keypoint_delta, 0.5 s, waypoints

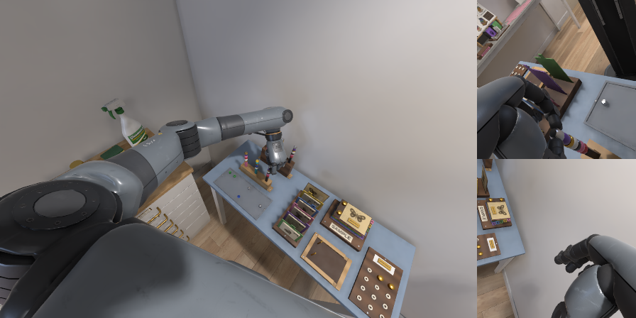R 708 198 -139, 1 96 -28, 13 28 95, 96, tips 17 -13 122, 29 106 123, 6 107 125, -18 107 121. L 141 601 405, 1 100 1, -31 -1 95, 2, tips 17 -32 107, 25 -56 109, 6 -45 63, -14 -43 56. Base. Head 22 53. Camera 1559, 0 80 60, 100 0 0

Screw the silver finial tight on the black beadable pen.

R499499499500501502500500502t500500500i500500500m500500500r500500500 L498501505484500498514500501t500505500i500494500m500500501r500500502 B500500500 E500500
